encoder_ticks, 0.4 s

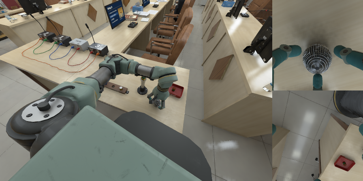R joints -15 131 29 110 -81 101 92, 380 -347 357, 0 0 -100, 0 100 0, 142, tips 0 -82 147, 71 41 147, -71 41 147. L joints 70 25 -82 115 -148 119 155, 408 69 40, 0 0 -100, -30 95 0, 62, tips 0 39 146, 34 -19 146, -34 -19 147. Torso joints 343. Base. Head 31 54. Camera 88 37 568, 50 31 -81, 52 -86 0
1878,3543,2374,3296,1124,3200,3098,142,0,-82,147,71,41,147,-71,41,147,2844,2335,1115,3360,370,3407,3809,62,0,39,146,34,-19,146,-34,-19,147,343,0,0,2048,2403,2661

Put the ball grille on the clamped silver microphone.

1879,3542,2374,3296,1124,3201,3098,142,0,-82,147,71,41,147,-71,41,147,2833,2335,1110,3356,360,3396,3812,61,0,38,147,33,-19,147,-33,-19,147,343,0,0,2048,2403,2661
